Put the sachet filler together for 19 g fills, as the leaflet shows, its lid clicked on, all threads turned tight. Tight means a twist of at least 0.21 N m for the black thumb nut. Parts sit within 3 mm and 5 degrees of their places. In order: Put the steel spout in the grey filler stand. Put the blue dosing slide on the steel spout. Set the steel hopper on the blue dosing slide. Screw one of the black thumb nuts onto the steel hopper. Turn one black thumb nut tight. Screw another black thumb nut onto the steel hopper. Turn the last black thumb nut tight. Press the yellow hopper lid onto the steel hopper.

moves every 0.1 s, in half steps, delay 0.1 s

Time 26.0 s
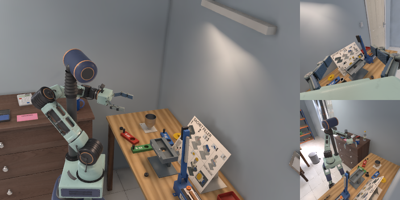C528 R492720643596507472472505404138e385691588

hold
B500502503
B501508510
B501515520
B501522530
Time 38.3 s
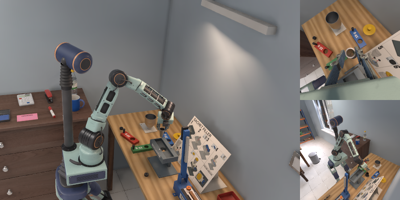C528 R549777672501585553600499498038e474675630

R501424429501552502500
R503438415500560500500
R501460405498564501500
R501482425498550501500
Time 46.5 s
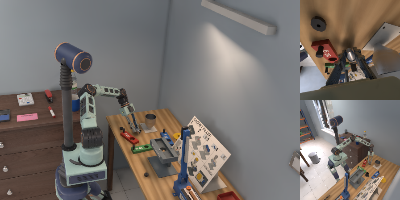C528 R506817719547580463563500578027e423729680

R499512498
R499504498500500500522
R500500500
hold
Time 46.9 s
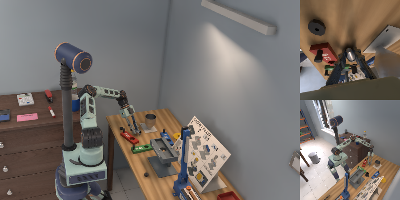C528 R506820719547580463563500578028e423730680

hold
hold
hold
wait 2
R500486500
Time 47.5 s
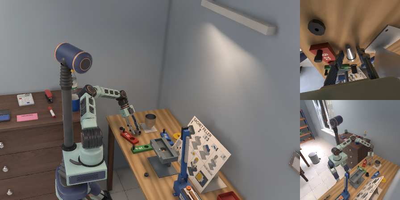C528 R506820719547580463563500578050e423731680

R500472500502500505500
R502472499515500518500
R505484498526502532500
R507490497531502539500e557416476
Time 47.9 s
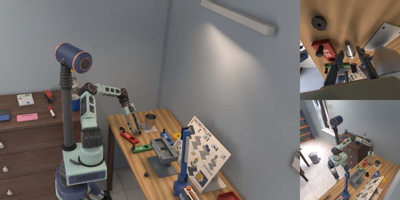C528 R506816719542584466563500578050e425724679

R509492496532500541500e566420472
R508494494531500539500
R510494493531502539503
R512494492531502539500
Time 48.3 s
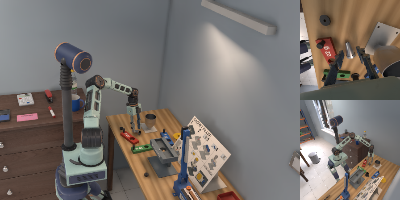C528 R508814717515598488563500578050e439707673

R514494492531500539505
R516494491531500539500
R517494488531502539503
R518496487531502539500
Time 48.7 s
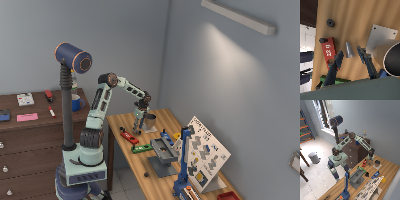C528 R510814715486598511564500577055e460697665

R518496485531500539504
R521496484533500540500
R524498480533502540500
R525500478531502539500e592548476
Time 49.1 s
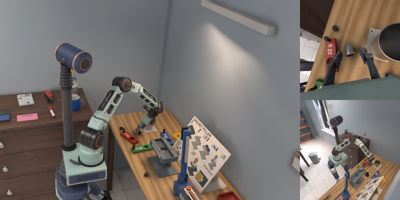C528 R514813712459585534564500577062e481699657

R523500478529500535500
R520502482524500529500
R514502483516500521503
R505502491509500511500
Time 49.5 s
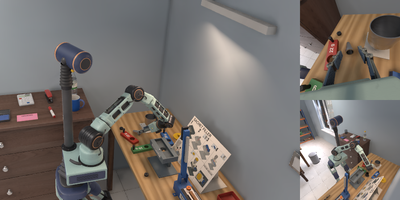C528 R519813708440563550565500576062e500709651

R501502497
hold
hold
hold
hold
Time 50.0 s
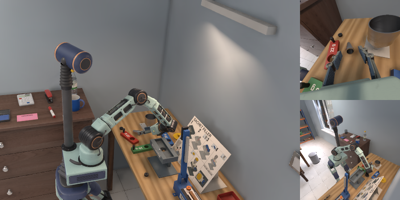C528 R520813707438557553565500576065e503712650

hold
R491516504
R484532509500498500491
R482538513500496500500
R487532510
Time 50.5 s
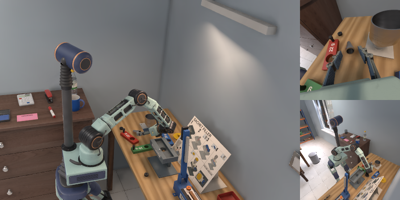C528 R518817708437557552564500577058e503714651

R491518504
hold
hold
hold
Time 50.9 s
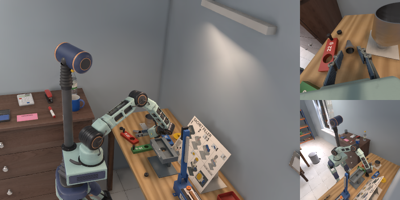C528 R516821709437557552563500577056e504716652

R501500502500500500470
hold
R500500500
hold
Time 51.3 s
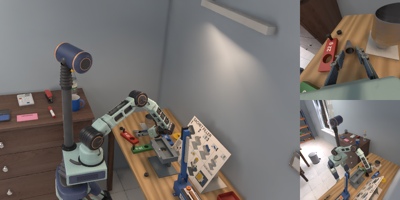C528 R516821709437557552563500577039e504717652

hold
hold
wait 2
R500482500
R500458500499498498500
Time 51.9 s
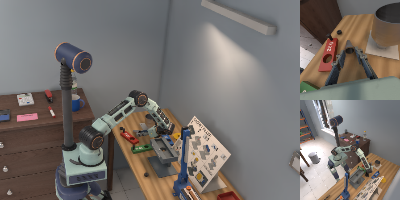C528 R516821709437557552563500577038e504716652

R501430493496494495500
R504414485491490491500e461440491
R510406474488484483500e452436491
R516406462486478478500e452436487
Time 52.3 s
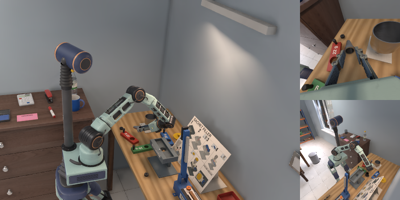C528 R517807707437562548561500580038e498707650

R522412446484474474500e455442483
R526420436482472471500
R531428429483470468500
R533436423484470465500
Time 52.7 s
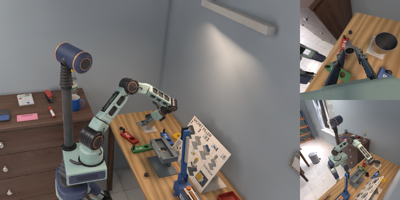C528 R521788696444578529545499589038e488693647

R537444417485468463500
R538448415489468461500
R539454412490468458500
R540458409492466458500
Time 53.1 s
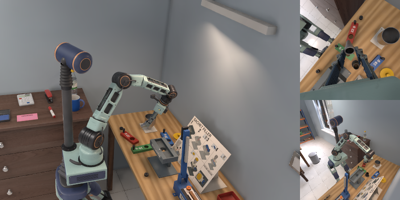C528 R529774679464593510524499597038e477681639

R542464408494466457500
R545468405497466455500
R544472403501464453500
R543476406503464454500
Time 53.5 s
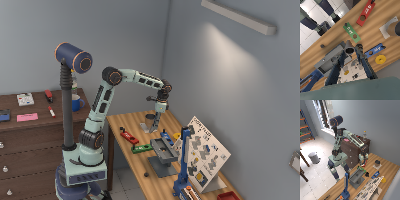C528 R538766658495600501499499600038e464670624

R544484408506466455500
R540494414508468459500
R531504433507474466500
R520508453506482475500
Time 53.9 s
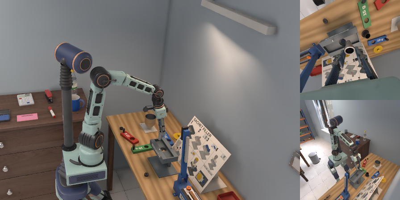C528 R546763638526596508472499596038e453663601

R511506480503490488500
R504502494
hold
hold
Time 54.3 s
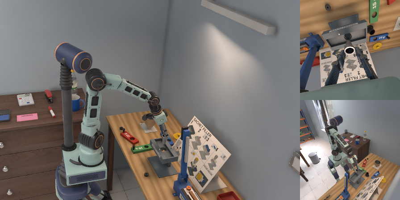C528 R549764632536592514463500593038e449663594

hold
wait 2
R500522500
R500544500
R501556502501500497500
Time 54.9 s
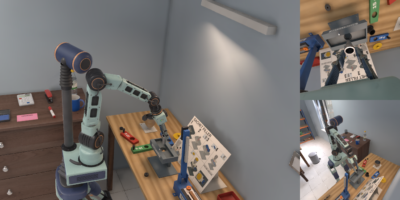C528 R549766632536592514463500593038e450663595

R498558501
R500562500
R500560500
R500546500
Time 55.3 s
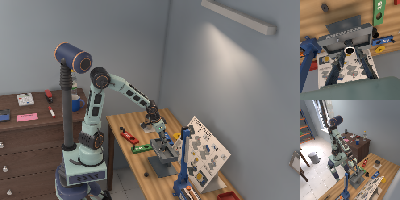C528 R549779633537592514463500593038e454663602

R500532500
R499524498
R500518500e509504520
R500510500e505504515
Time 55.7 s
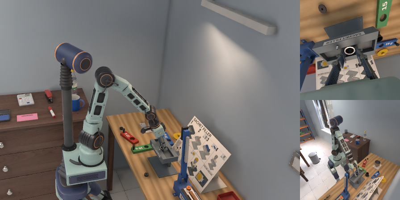C528 R549787632537592514463500593038e459665608

Re502502504
hold
hold
R500500500500502500510
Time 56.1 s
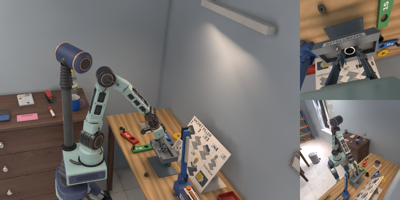C528 R549789632537592514463500593038e459665610

R500500500500502500509
hold
hold
hold
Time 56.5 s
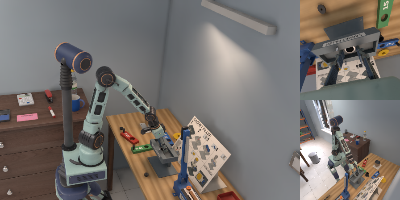C528 R549789632537592514464500593047e459665610

hold
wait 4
R497480499
R494460501499496503500
R491450504496476506500
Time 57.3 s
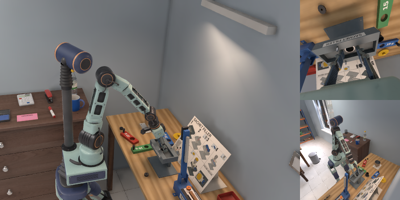C528 R549787633537592514464500593047e458665609

R494456511492454512500
R496466524488438517500
R496480535485430516500
R499488540482426515500
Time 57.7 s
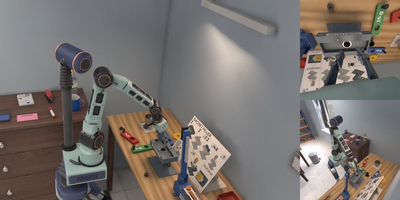C528 R547777635524595518437501578047e458664606

R499492542480422514500
R500496544476422511500
R501500546476422506500
R502502548475420503500
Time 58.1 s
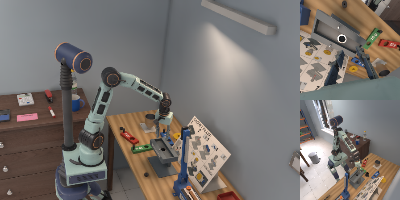C528 R547775644504599511405501530047e467668617

R504504547475422498500e513522549
R506504552475420494500e504520548
R509506553478422490500
R509508553479422488500
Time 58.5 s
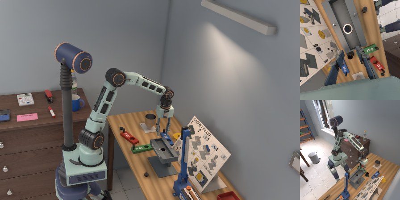C528 R548776655503600493405501470047e471673628

R510510555481424482500
R510512557485424481500
R511512559486424480500
R513514558489428476500
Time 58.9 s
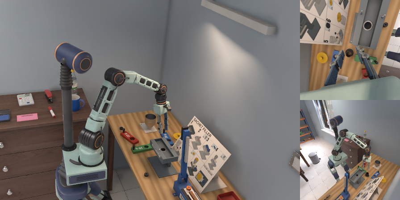C528 R551778667521597485438501421047e469675633

R512516560494428476503
R509518559496430477500
R511520559498430477500e485496500
R508524562503432477500
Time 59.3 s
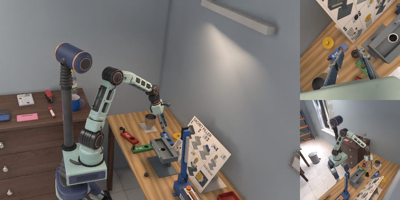C528 R554781680542590496489500401050e466674633

R508524560505434478500
R509528558508434479500
R507532558511436480500
R508538560512436483500
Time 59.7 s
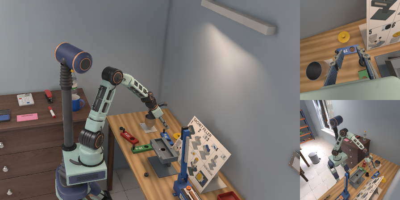C528 R556787694552582523540500408050e467674633

R507540558513438485500
R507546554516442486500
R502552552517446490500
R501552541515454493500
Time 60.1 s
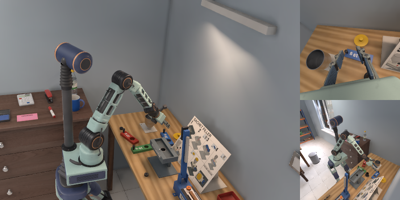C528 R557796707544573553578499437050e482680631

R503544527512468497500
R501526513508484499500
hold
R503500497500500500500
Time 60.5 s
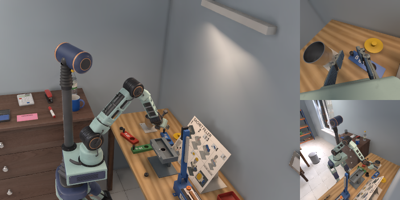C528 R556805714531567568591500459050e496688631

hold
R502500499
hold
hold
R503514503
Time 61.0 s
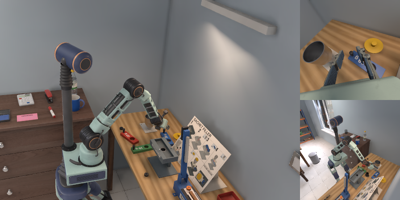C528 R557805714531567568591500459050e496688630

R505528506500500500493
R505534511
R504532509500500500484
R505528506
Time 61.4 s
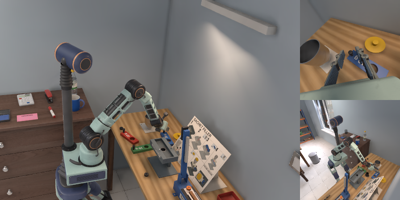C528 R558811715530567568591500459041e498692633

R505524506
R502514504
hold
hold
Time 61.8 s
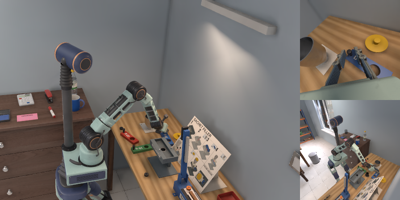C528 R558815716530567568591500459034e500696636

R500498500500500500466
hold
hold
hold
hold
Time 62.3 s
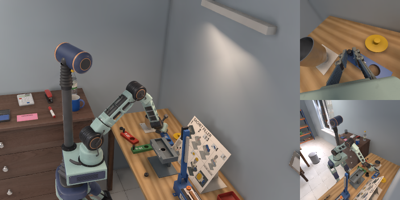C528 R558815716530567568591500459017e500695636

hold
hold
hold
R500482500
R504460498500504500500
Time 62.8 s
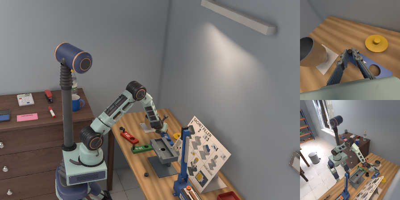C528 R558815716530567568591500459016e500695636

R514432496500518500500
R523418492500534500500
R530412484498546501500
R535420475498552501500
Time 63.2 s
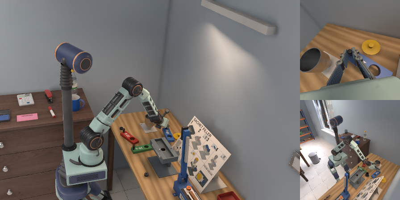C528 R561802715539566564585500447016e492687634

R532434470500550500500
R528444470500546500500
R526452466499544498500
R524456461499546498500
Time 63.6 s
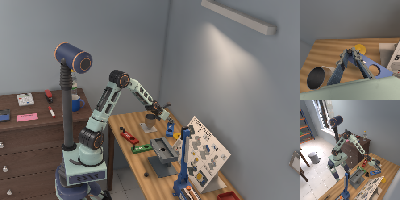C528 R568787709559567545560501420016e473681641

R522458452499552498500
R523456445497558499500
R519458441497560499500
R514460434499560498500
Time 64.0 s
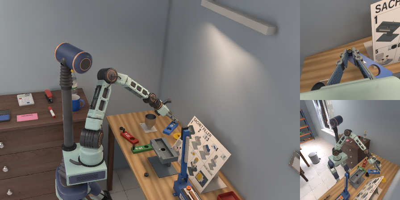C528 R573778699571568520527501404016e455684652

R510462430499562498500
R504466428497562499500
R498472424497562499500
R493474422497560499500
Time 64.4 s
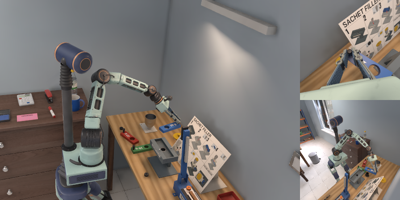C528 R574769684572568486481501402016e446693663

R490476419497562499500
R487480418498562501500
R482484418498562501500
R477488416498562501500
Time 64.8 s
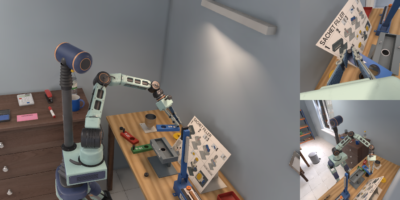C528 R571764667559567456440501420016e448700668

R473492416498560501500e541532517
R470494415498560501500
R469498417498560501500
R468502416498560501500
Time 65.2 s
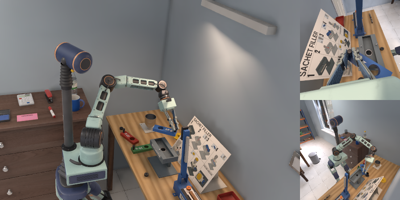C528 R565762649533567434411500455016e457706671

R468508411498562501500
R471516412500560500500e567526494
R476526414501558502500e570530490
R481534419499554503500
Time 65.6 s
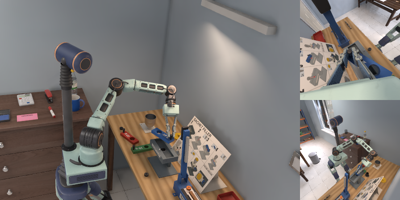C528 R558764630501567426400501500016e470711671

R495538441498544501500
R507536466500532500500
R505522487500516500500
hold
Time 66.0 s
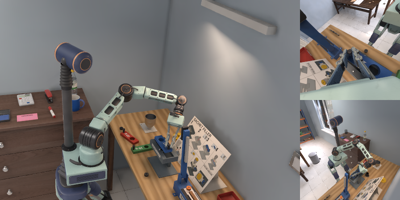C528 R556772617475567430406500533016e485717667

R501498502502500499500
hold
hold
hold
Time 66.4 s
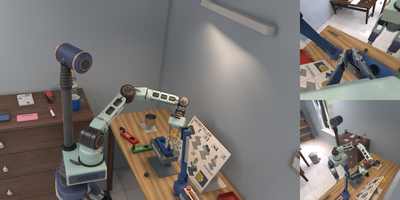C528 R557772617474567431406500535016e487718666

hold
R501502502501500497500
R502504504503500492500
R501506506504500489500
R501508506504498489500
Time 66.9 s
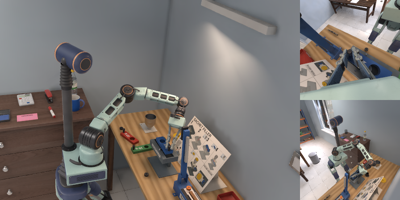C528 R557773617476568431407502535016e486717667

R502508504503498492500
R501508502
R497508499
R495508498
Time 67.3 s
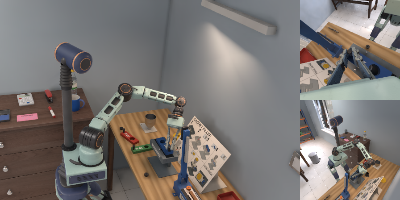C528 R557775618480571432407507535016e483716668

R495506498501500502500
R498506501498500505500
R503508501497500508500e516520501
R504510500497500508500
